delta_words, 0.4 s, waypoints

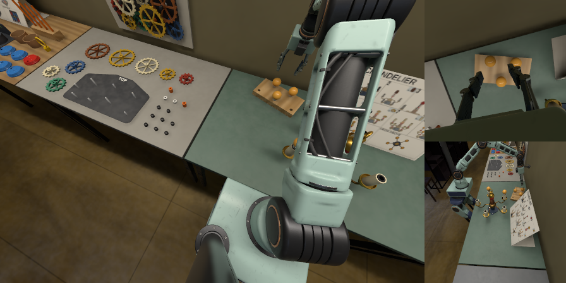R 355 506 625, 8 98 19, 92 0 -39, 70. Base. Camera 683, 0 90 44, 100 0 0

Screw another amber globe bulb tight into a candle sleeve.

R left 7 down 67 away 24 tipaway 3 ccw 8 tipright 1 B500500500
